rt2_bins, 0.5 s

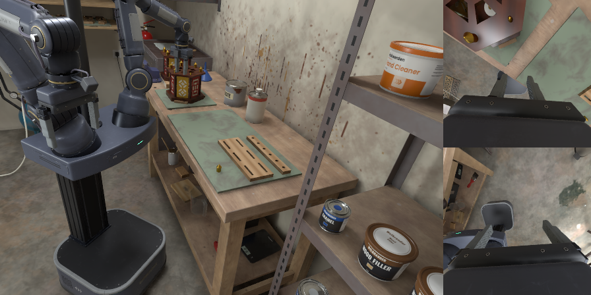R 329 -331 1188, 0 0 -100, 0 -100 0, 110. L 71 511 1103, 0 1 -100, 100 -10 0, 42. Base. Camera 897 -729 1546, -35 79 -51, 89 45 10

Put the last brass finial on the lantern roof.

0 128 128 128 128 128 128 0 200 63 113 127 128 68 157 128 128 128
